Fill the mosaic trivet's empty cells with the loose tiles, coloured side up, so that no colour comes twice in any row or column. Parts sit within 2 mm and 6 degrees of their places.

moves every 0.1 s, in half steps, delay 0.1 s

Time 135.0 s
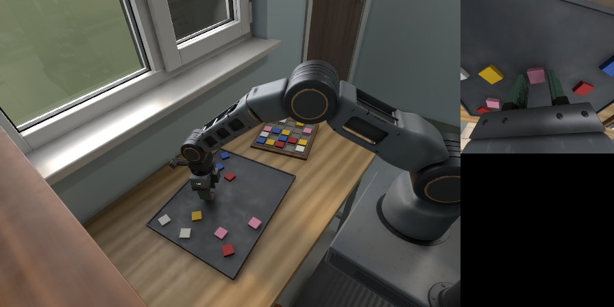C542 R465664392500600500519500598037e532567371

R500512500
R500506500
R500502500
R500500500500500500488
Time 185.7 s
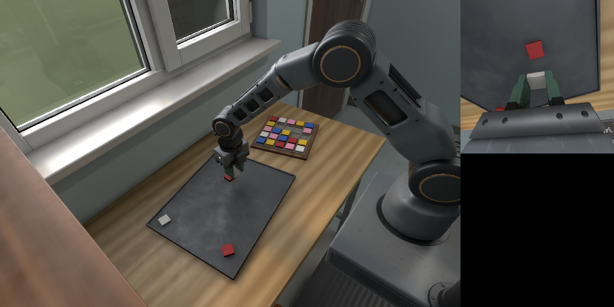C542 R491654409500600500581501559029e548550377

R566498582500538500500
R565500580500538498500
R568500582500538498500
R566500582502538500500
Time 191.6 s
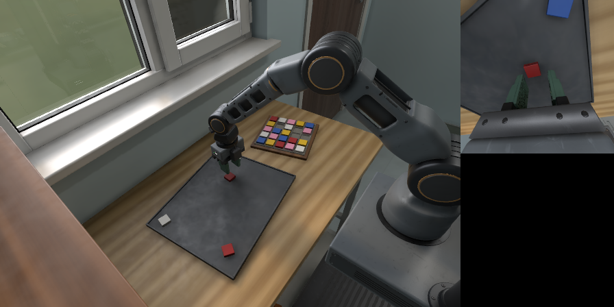C542 R482659411500600500572500570037e542558380

R491520493500492502500
R498512498
hold
hold
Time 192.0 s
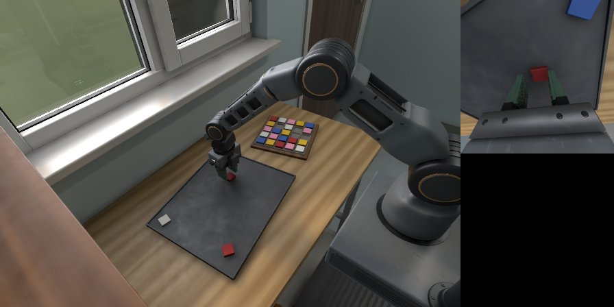C542 R481661411500600500570500571037e541560379

hold
R504510506
R507520508
R506524506
R502518502
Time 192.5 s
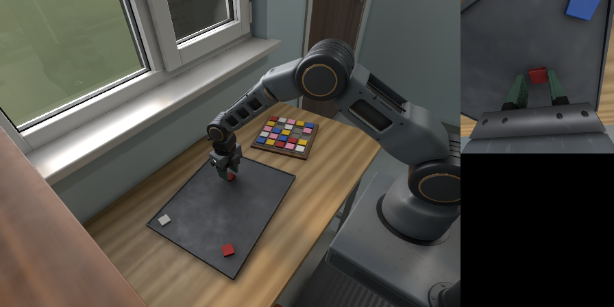C542 R482664412500600500570500571037e540561381

R500512502
R500506502500502500500
hold
hold
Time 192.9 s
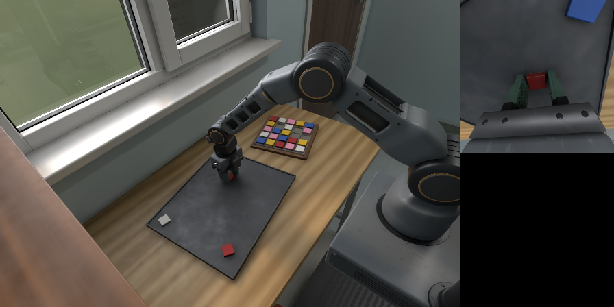C542 R482666412500600500571500570037e539562381

R500500500500500500488
hold
hold
hold
hold
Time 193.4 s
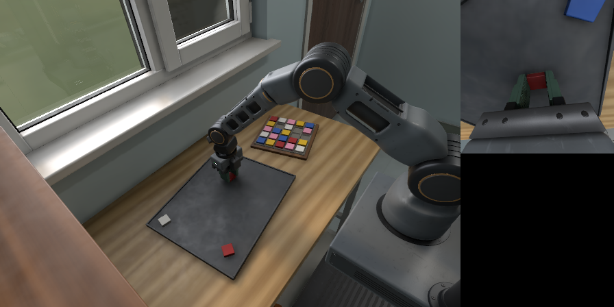C542 R482666412500600500571500570030e539562381

hold
R500500500500500500495
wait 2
R500488500
R500476502
R507460508500496500500
R515450519498494500500
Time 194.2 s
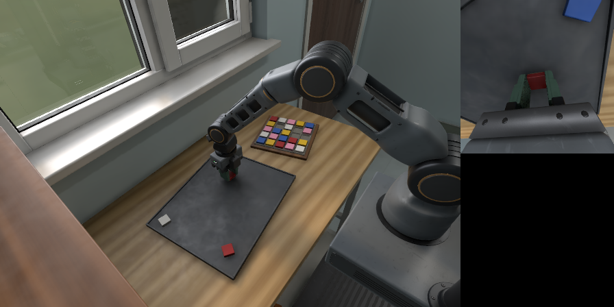C542 R482663412500600500571500571029e541560380

R533450540498492500500
R550460561500490500500
R561476576500488500500
R566488584500488498500
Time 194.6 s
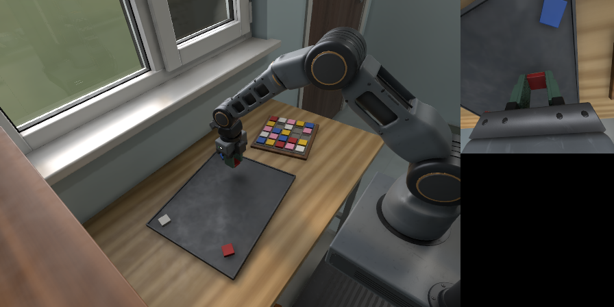C542 R492653424499600500565501576029e548554384

R568498586500488498500
R568500586502488500500
R568500586502488500500
R568500586500488500500
